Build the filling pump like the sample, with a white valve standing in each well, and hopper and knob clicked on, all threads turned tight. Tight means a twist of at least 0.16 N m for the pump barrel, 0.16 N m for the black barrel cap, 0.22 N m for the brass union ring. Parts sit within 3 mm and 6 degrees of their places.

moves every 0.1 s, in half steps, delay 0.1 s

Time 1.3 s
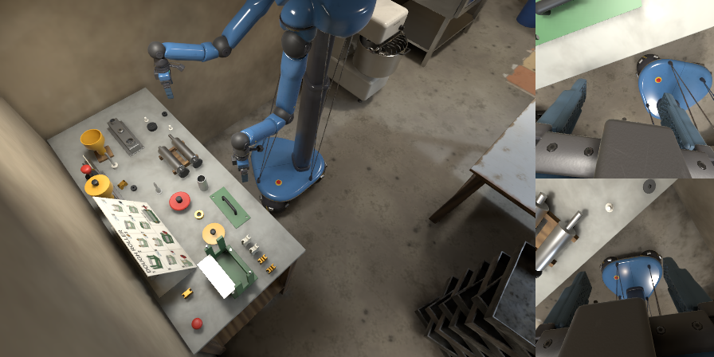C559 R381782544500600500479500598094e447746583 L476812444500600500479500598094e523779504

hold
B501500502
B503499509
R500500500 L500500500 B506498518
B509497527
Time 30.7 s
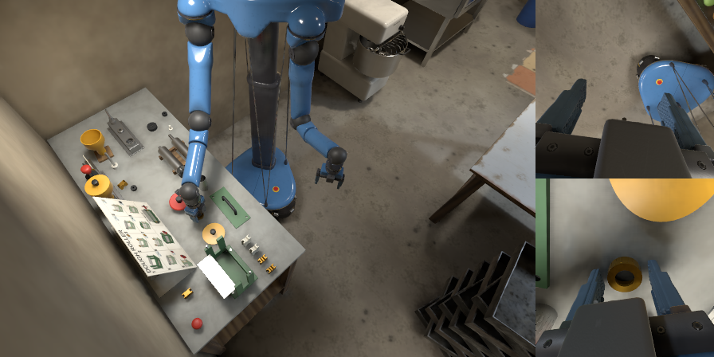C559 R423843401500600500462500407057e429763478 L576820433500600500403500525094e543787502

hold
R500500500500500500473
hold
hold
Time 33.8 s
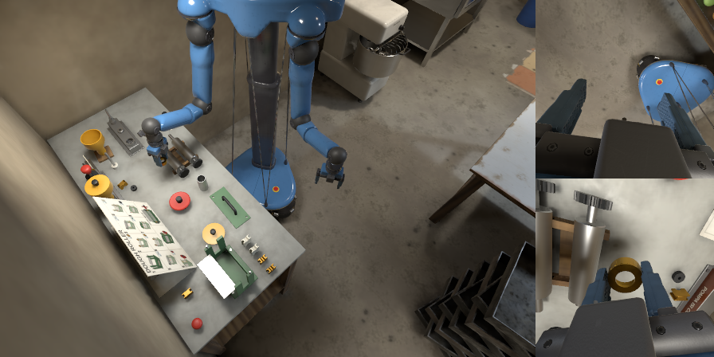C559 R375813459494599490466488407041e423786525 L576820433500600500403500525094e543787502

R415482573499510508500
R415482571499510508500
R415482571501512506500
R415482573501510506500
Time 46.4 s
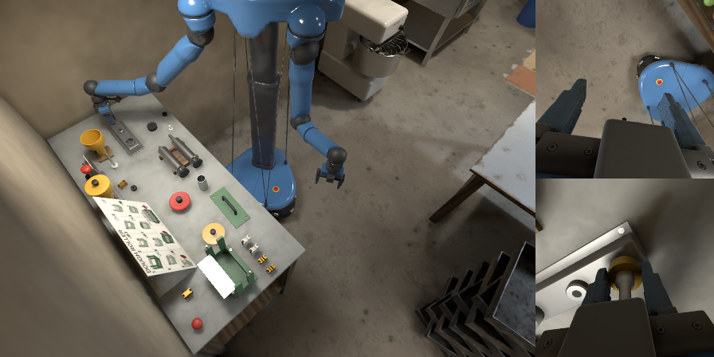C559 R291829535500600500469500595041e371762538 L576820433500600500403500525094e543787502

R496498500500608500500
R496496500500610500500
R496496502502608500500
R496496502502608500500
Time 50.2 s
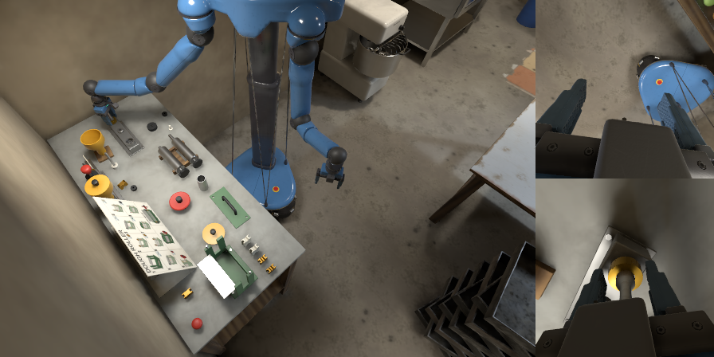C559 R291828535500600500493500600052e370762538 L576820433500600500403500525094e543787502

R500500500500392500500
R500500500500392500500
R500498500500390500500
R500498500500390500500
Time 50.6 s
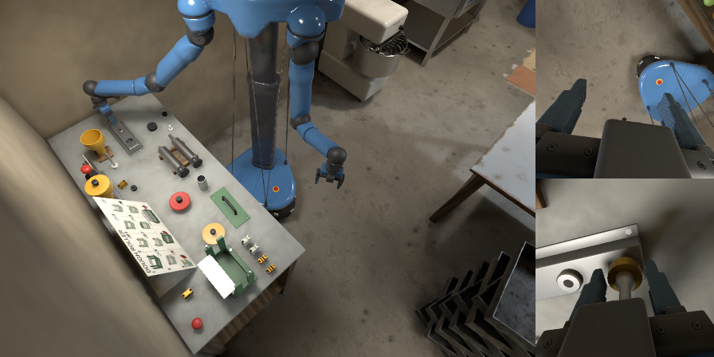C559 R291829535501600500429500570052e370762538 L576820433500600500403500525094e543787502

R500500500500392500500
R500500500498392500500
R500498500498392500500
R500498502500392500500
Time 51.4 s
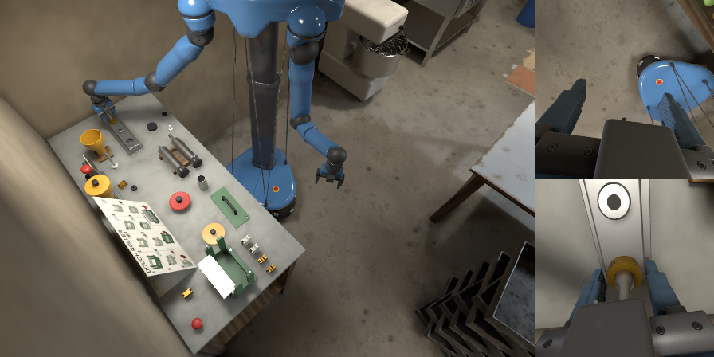C559 R291828535501600500447501415052e370761538 L576820433500600500403500525094e543787502

R500498500498438500500
hold
R500500500500498500500
hold
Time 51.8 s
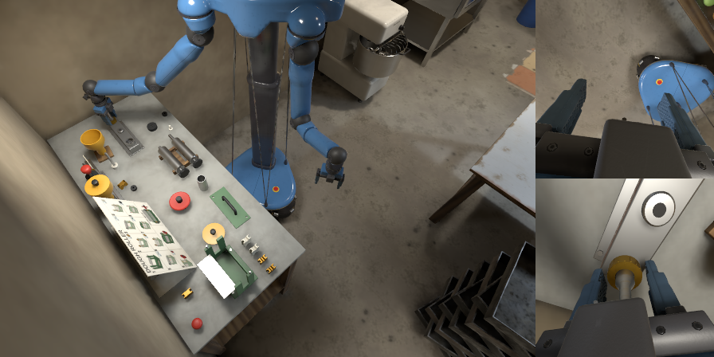C559 R291828535501600500482500402045e370761538 L576820433500600500403500525094e543787502

R500500500
R500500500500508500500
R500500500500546500500
R500500500502588500500
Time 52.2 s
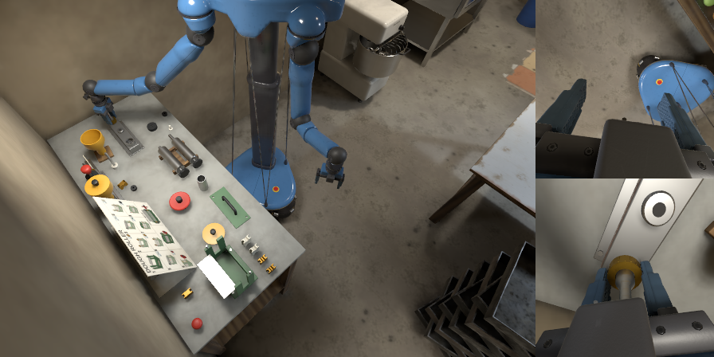C559 R291828535501600500475500403041e370761538 L576820433500600500403500525094e543787502

R500500500502606500500
R500500500502608500500
R500500500502608500500
R500500500502608500500
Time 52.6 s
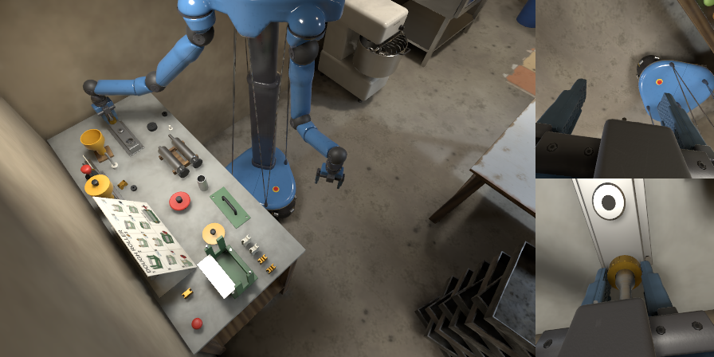C559 R291828535500600500413500450041e370762538 L576820433500600500403500525094e543787502

R500500498500608500500
R498500498500610500500
R498500498500610500500
R498500498500608500500
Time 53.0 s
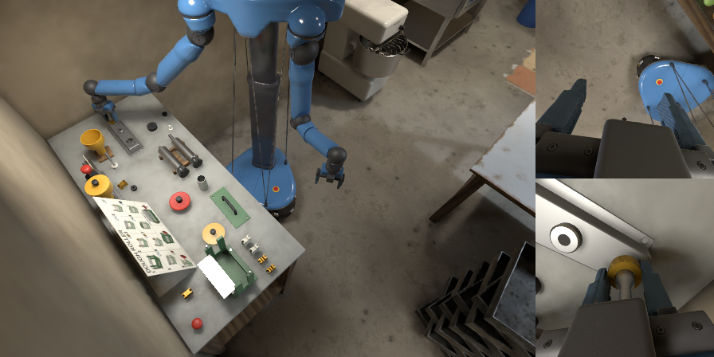C559 R291828535500600500405500531041e371762538 L576820433500600500403500525094e543787502

R498498498500608500500
R496498498500608500500
R496498500500608500500
R496498500500610500500
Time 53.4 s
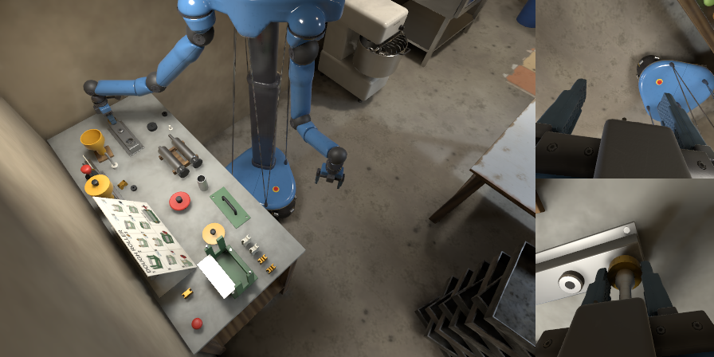C559 R292829535500600500459500591041e371762538 L576820433500600500403500525094e543787502

R496498500500610500500
R496498500500608500500
R496498500500608502500
R496498502502610502500
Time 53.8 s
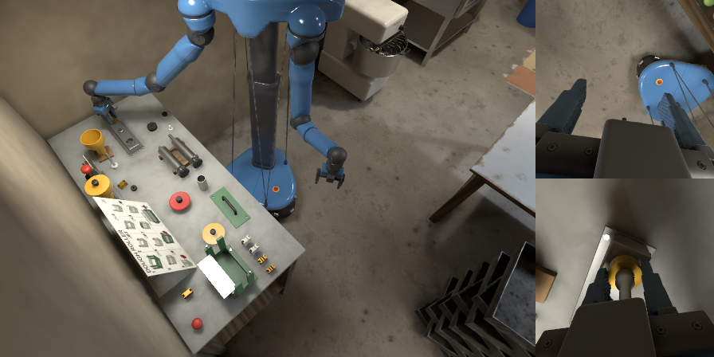C559 R292829535501600500531500595041e370762538 L576820433500600500403500525094e543787502

R496498502502608500500
R496498502502608500500
R496498502502610500500
R498498502502610500500
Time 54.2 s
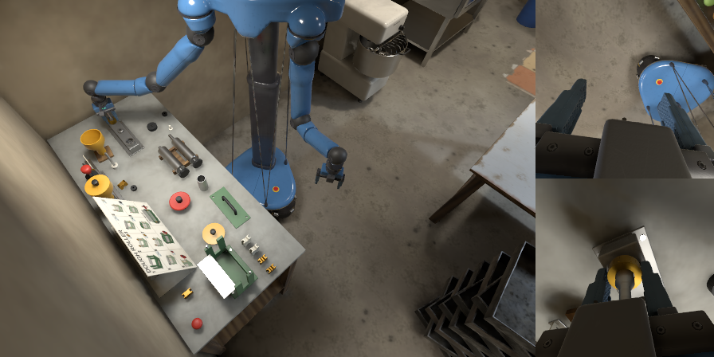C559 R291829534500600499591500541041e370762538 L576820433500600500403500525094e543787502

R498498504502608500500
R498498504502608500500
R500498504500610500500
R500496502500610500500
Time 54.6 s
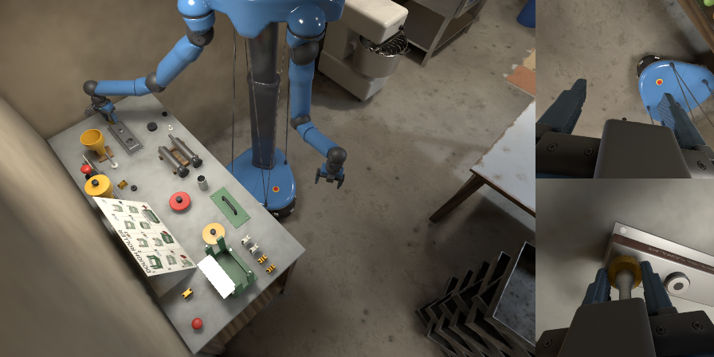C559 R291829534500600500592500460041e370762538 L576820433500600500403500525094e543787502

R500496502500608500500
R500496502500600498500
R500496502500564498500
R500496502500522500500
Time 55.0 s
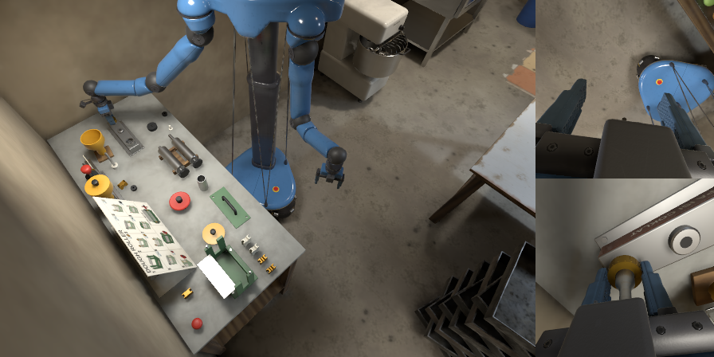C559 R291829535500600500534500406041e370762538 L575820433500600500403500525094e543787502

hold
hold
R502496502500500500511
hold
hold
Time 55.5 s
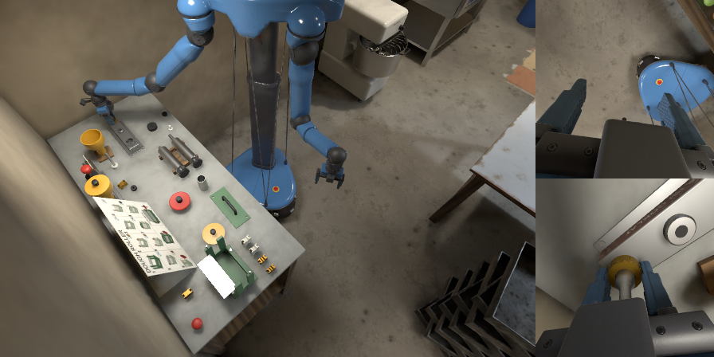C559 R291829535500600500524500403041e370762538 L575820433500600500403500525094e543787502

hold
hold
R500502498
R500502498500478500500
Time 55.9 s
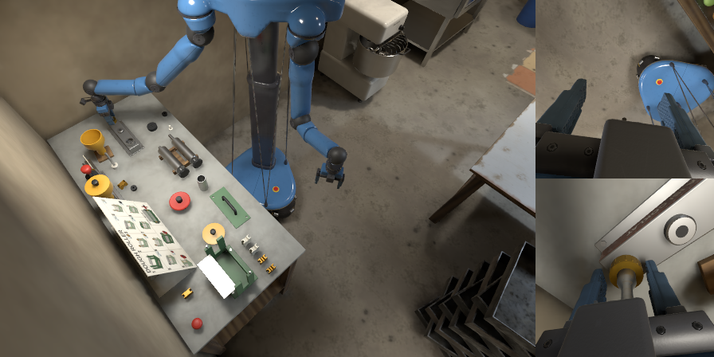C559 R291828535500600500524500403052e370762538 L576820433500600500403500525094e543787502

R500500500500440500500
R500500500500416500500
R500500500500408500500
R500500500500406500500
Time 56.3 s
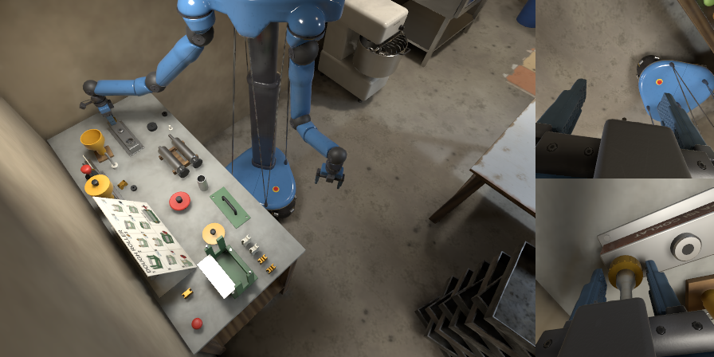C559 R291829535500600500566500425052e370762538 L576820433500600500403500525094e543787502

R500498500500406500500
R500498500500406500500
R500500500500406500500
R500500500498408500500
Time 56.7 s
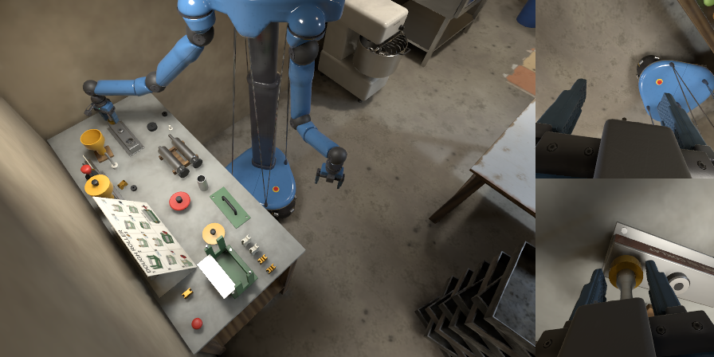C559 R291828535500600500598500479052e370762538 L576820433500600500403500525094e543787502

R502500500498408500500
R500500502500406500500
R500500500500406500500
R500500500500406500500
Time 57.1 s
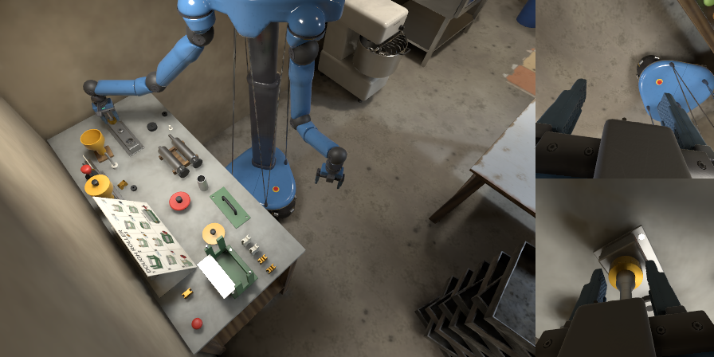C559 R291829535500600500583500557052e370762538 L576820433500600500403500525094e543787502

R500500500500406500500
R500500500500428500479
R500498500500466500500
hold
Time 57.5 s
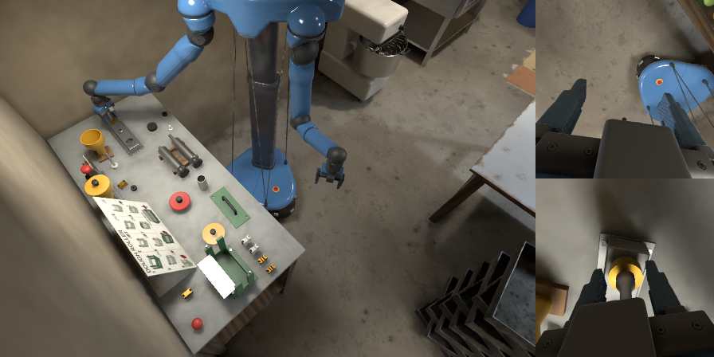C559 R291829535500600500539500592052e370762538 L576820433500600500403500525094e543787502

hold
hold
R500500500
R500500500500524500500
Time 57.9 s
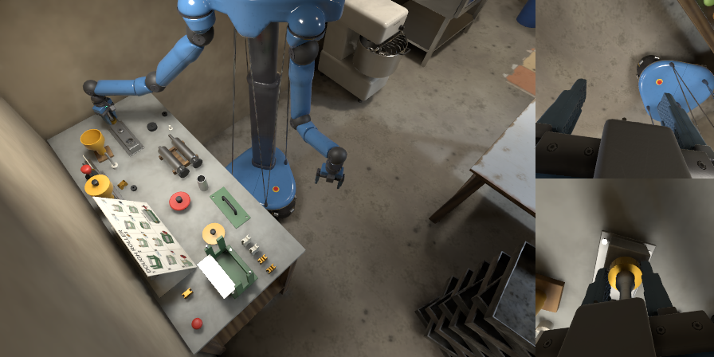C559 R291829535500600500536500593041e370762538 L576820433500600500403500525094e543787502

R500500500500564500500
R500500500500590500500
R500500500500596500500
R500500500500598500500
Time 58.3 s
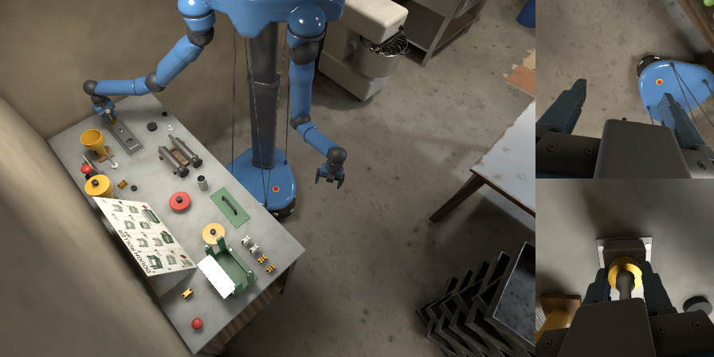C559 R291829535500600500577500564041e370762538 L576820433500600500403500525094e543787502

R500500500500598500500
R500500500500600500500
R498500500500600500500
R498500498500598500500
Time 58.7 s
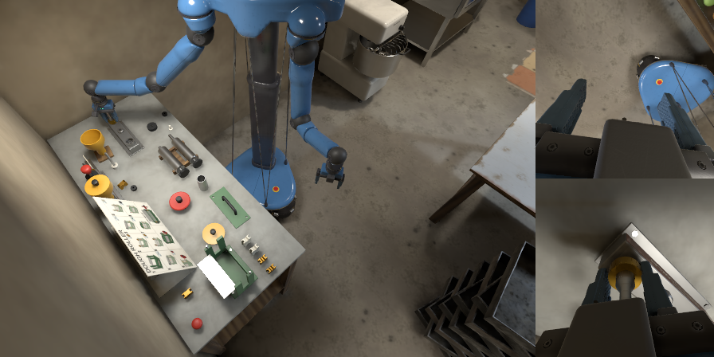C559 R291829535500600500600500493041e371762538 L576820433500600500403500525094e543787502

R498500498500598498500
R498498500500576498500
R498498500500536500500
R498498500500514500500
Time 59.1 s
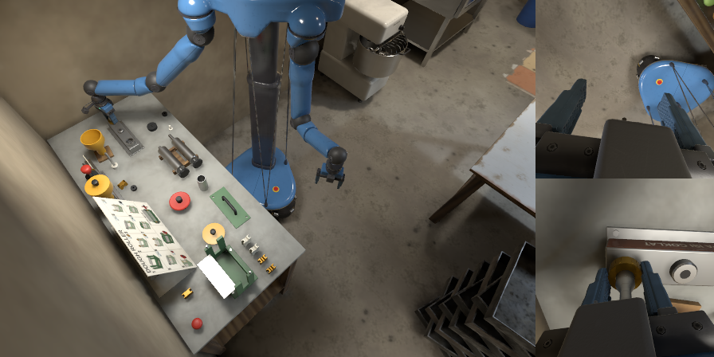C559 R291829535500600500581500441041e370762538 L576820433500600500403500525094e543787502

hold
hold
R498500500500504500514
hold
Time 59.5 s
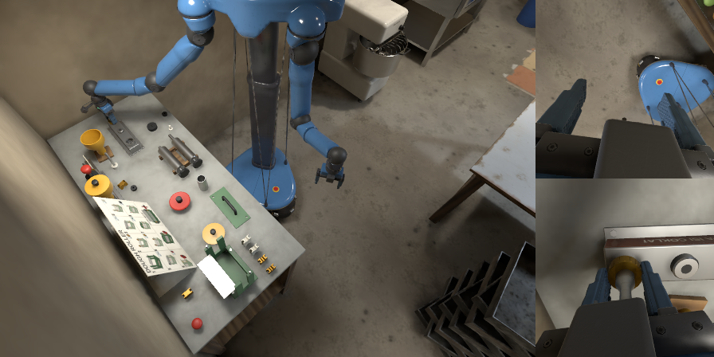C559 R291829535501600500578499437041e370761538 L576820433500600500403500525094e543787502

hold
R500500502
hold
hold
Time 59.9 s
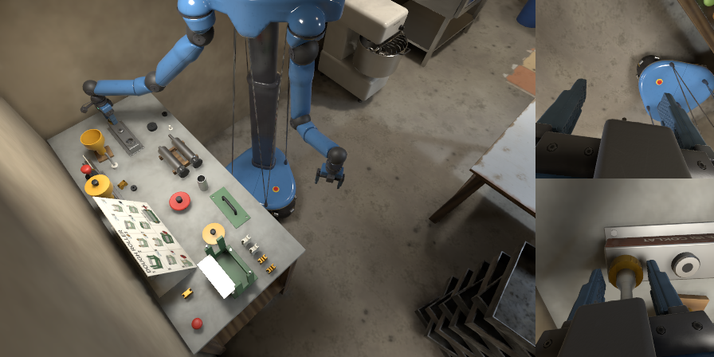C559 R291829535501600500577499436055e370761538 L576820433500600500403500525094e543787502

R502484500
R500456500
R500436500
R500432500
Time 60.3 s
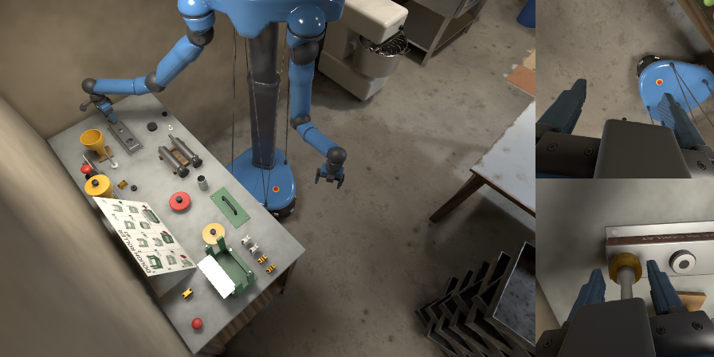C559 R291822535500600500577500436055e371762538 L576820433500600500403500525094e543787502

R500434500500500500500
R500432500
R500448500
R500476500
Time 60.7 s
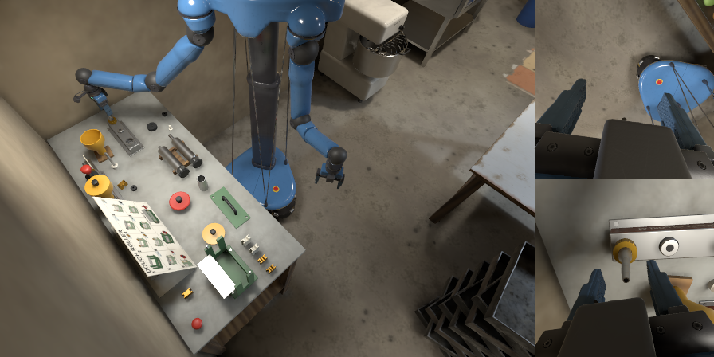C559 R291807535500600500577500436055e370761538 L576820433500600500403500525094e543787502

hold
hold
R500500500 L500498500
R500490500e500490500 L500490500e500490500
R500474500e500474500 L500474500e500474500
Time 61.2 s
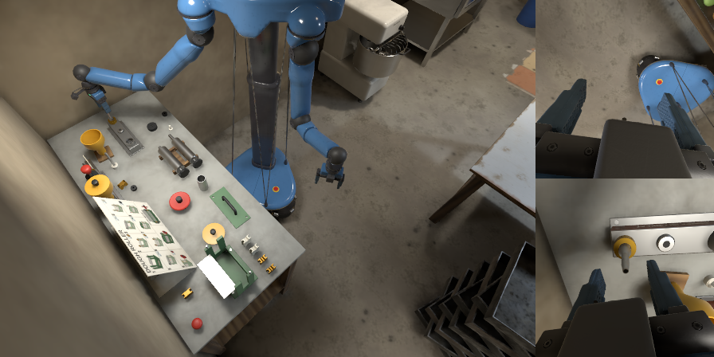C559 R291806535500600500577500436055e369761538 L576820433500600500403500525094e543787502

R500458500e500462500 L500458500e500462500
R502450500e500458500 L500450500e500458498
R502452500e500458500 L500452502e500458498
R500456500e500458500 L500456502e500460500
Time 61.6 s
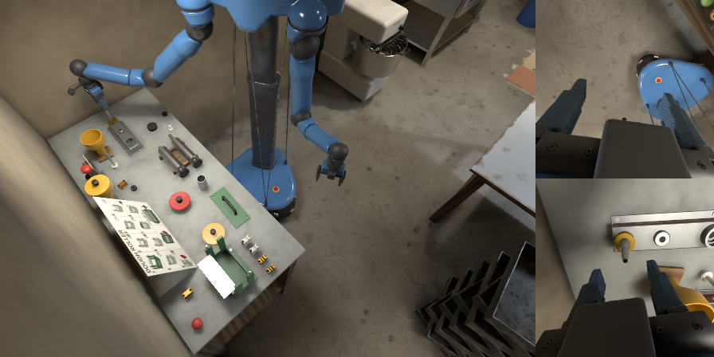C559 R291797535500600500577500436055e369753538 L575812433500600500403500525094e544779501

R500464500e500460500 L500464500e500460502
R500480500e502468500 L500478500e500466504
hold
hold
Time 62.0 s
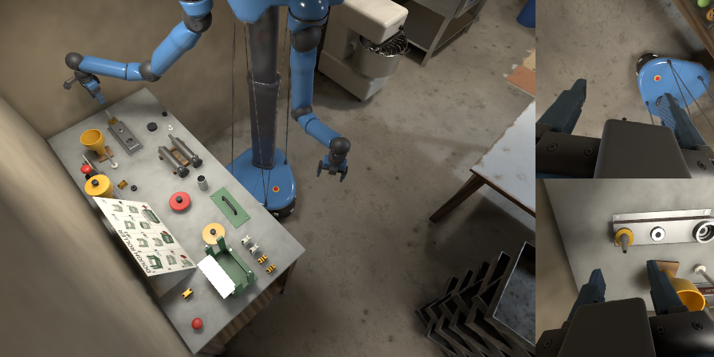C559 R291790535500600500577500436055e369745538 L575804433500600500403500525094e543771502

hold
hold
hold
R530514501502498498496
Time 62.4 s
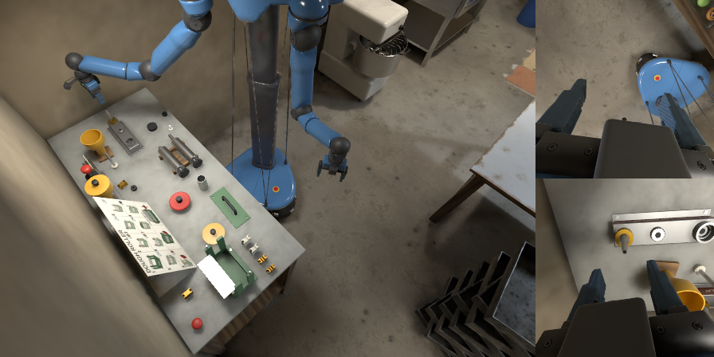C559 R291790535500600500577500436055e369745538 L575804433500600500403500525094e543771502

R562530500504498496492
R584544500507498495500 L502500500
R594548500507496495488
R599550499507496495500
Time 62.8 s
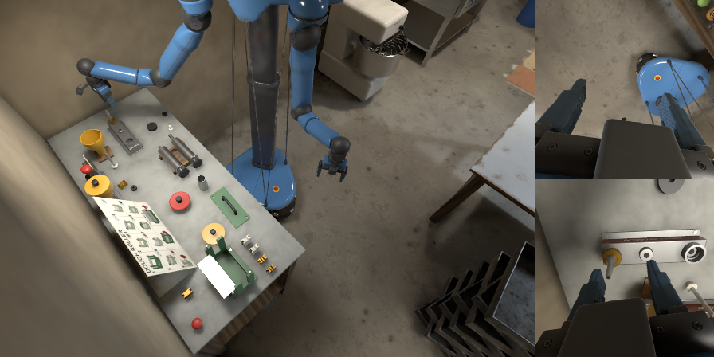C559 R305797535503600504578500437049e379753537 L575804433500600500403500525094e543771502

R599550499507496495497
R597552499509496493500
R595552498509496493496
R596550501507496495500
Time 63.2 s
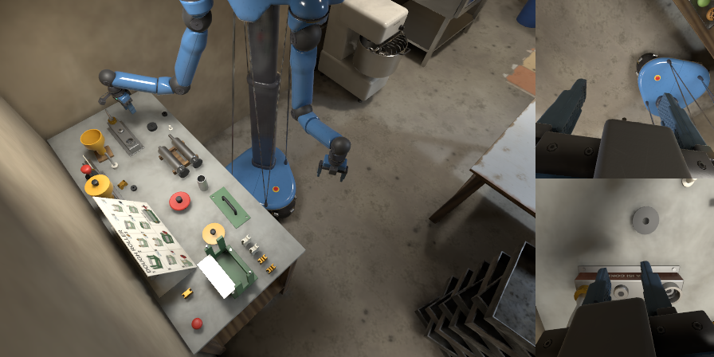C559 R327809534507599510580500440036e399764537 L576804433500600500403500525094e543771502

R596550501507496495500
R597550499507496495500
R597550499507496495500
R597550499509494495500
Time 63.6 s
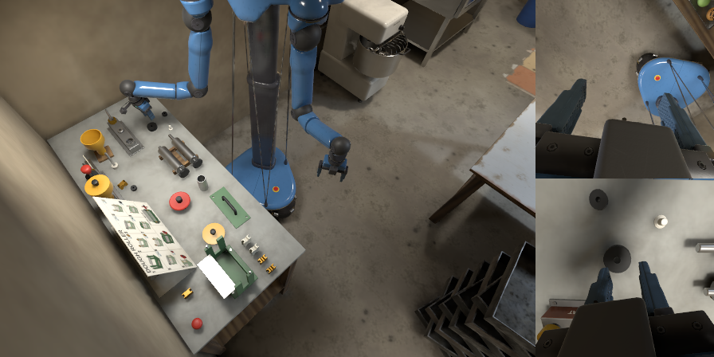C559 R349820534510598515582500442036e418770538 L576804433500600500403500525094e543771502

R592548500509494495500
R572538501505494494500
R550526501502496496500
R524512500
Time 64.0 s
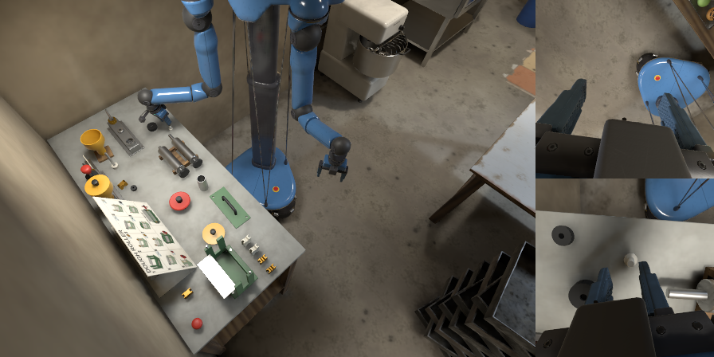C559 R368830534513597521584500446036e438771541 L576804433500600500403500525094e543771502

hold
hold
hold
R498524500500500500492
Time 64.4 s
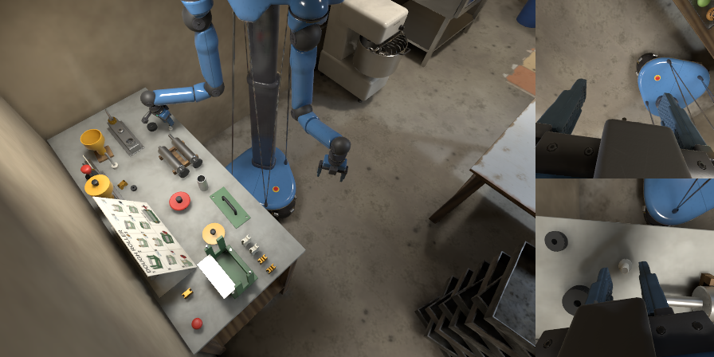C559 R368831534513597521584500446036e438771541 L576804433500600500403500525094e543771502

R496544500
R496538500
R496520500
R498508500
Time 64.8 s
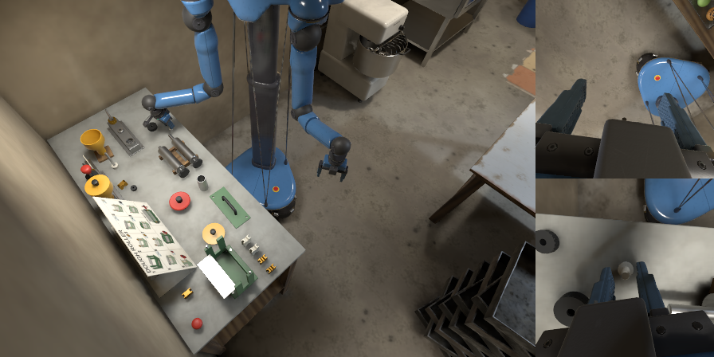C559 R368838534513597521584500446028e437771541 L576804433500600500403500525094e543771502

hold
hold
R500500500500500500472
R500500500
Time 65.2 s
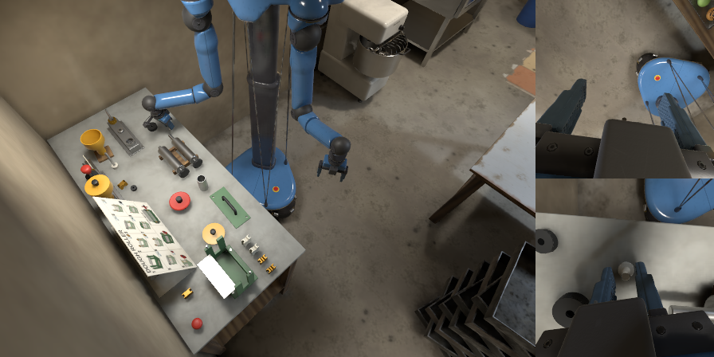C559 R368839534513597521584500446021e437771541 L576804433500600500403500525094e543771502

hold
hold
hold
hold
R500490500
